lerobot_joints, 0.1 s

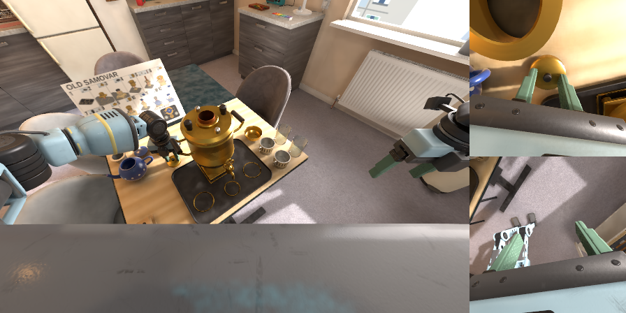R joints 127 85 -98 131 -82 97 -134, 331 -383 1053, 0 -1 -100, 0 -100 1, 88. L joints 92 39 -99 76 81 -68 46, 547 278 801, 1 0 -100, 10 -100 0, 36. Torso joints 467. Base. Head 0 54. Camera 146 0 1376, 58 0 -81, 0 -100 0
{"right_j1.pos": 126.7, "right_j2.pos": 85.0, "right_j3.pos": -97.9, "right_j4.pos": 130.7, "right_j5.pos": -82.3, "right_j6.pos": 96.9, "right_j7.pos": -133.8, "right_grip.pos": 80, "left_j1.pos": 92.4, "left_j2.pos": 38.5, "left_j3.pos": -98.9, "left_j4.pos": 75.7, "left_j5.pos": 81.3, "left_j6.pos": -68.5, "left_j7.pos": 45.6, "left_grip.pos": 32, "t1.pos": 467.4, "forward.pos": 0.0, "left.pos": 0.0, "turn_left.pos": 0.0, "pan.pos": -0.1, "tilt.pos": 54.4}

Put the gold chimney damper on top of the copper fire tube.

{"right_j1.pos": 126.7, "right_j2.pos": 84.9, "right_j3.pos": -97.9, "right_j4.pos": 130.7, "right_j5.pos": -82.3, "right_j6.pos": 96.9, "right_j7.pos": -133.8, "right_grip.pos": 80, "left_j1.pos": 92.4, "left_j2.pos": 38.5, "left_j3.pos": -98.9, "left_j4.pos": 75.7, "left_j5.pos": 81.3, "left_j6.pos": -68.5, "left_j7.pos": 45.6, "left_grip.pos": 0, "t1.pos": 467.4, "forward.pos": 0.1, "left.pos": 0.0, "turn_left.pos": 0.0, "pan.pos": -0.1, "tilt.pos": 54.4}
